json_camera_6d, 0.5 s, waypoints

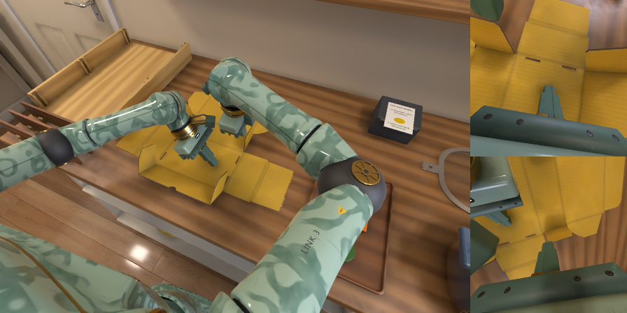R 18 -70 663, 13 38 92, 40 -87 30, 0. L -66 15 714, 49 66 57, -41 75 -51, 0. Base. Camera 605, -3 -58 -81
{"right": {"position": [0.018, -0.070, 0.663], "rotation": [-0.909, -0.322, 0.265, 0.396, -0.867, 0.302], "gripper": 0.000}, "left": {"position": [-0.066, 0.015, 0.714], "rotation": [0.767, -0.017, -0.642, -0.411, 0.755, -0.511], "gripper": 0.000}, "base": [0.000, 0.000, 0.000]}

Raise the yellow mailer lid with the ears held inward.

{"right": {"position": [0.059, -0.128, 0.733], "rotation": [-0.908, -0.323, 0.266, 0.382, -0.900, 0.212], "gripper": 0.000}, "left": {"position": [-0.066, 0.020, 0.719], "rotation": [0.771, -0.014, -0.636, -0.412, 0.751, -0.516], "gripper": 0.000}, "base": [0.000, 0.000, 0.000]}
